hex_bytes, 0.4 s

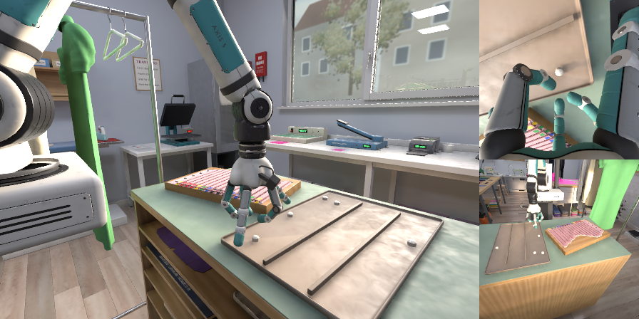R 25 249 505, 0 100 0, -83 0 56, 27, tips 0 -21 133, 111 -36 131, 13 18 132, -12 18 132, -113 -37 129. Base. Camera 299, 0 21 98, 100 2 0

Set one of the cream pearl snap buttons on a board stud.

8077FB831800800800D3C800800800800800800800800800800800800800800800800800800
